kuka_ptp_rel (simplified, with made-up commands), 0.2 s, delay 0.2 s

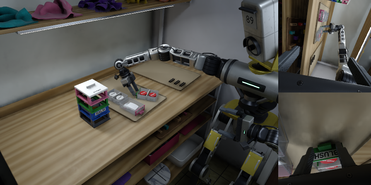R joints 103 86 -124 51 -64 102 24, 246 -612 30, -24 44 -87, -88 -48 0, 49. L joints 3 20 -21 139 -99 69 -128, 265 -27 146, 0 -99 -17, 0 -17 99, 110. Torso joints 331. Base. Camera 1029 223 738, -59 -61 -53, -72 70 1

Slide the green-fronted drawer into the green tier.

R: PTP_REL {A1 0.12, A2 0.16, A3 0.07, A4 0.26, A5 -0.15, A6 0.03, A7 0.15}
